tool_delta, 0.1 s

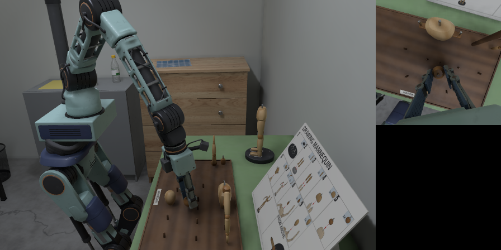R -20 574 789, 16 98 7, 44 0 -90, 34. Base. Camera 630, -2 38 92, 100 4 0

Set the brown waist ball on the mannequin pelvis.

R526492468502499495466 B500500500
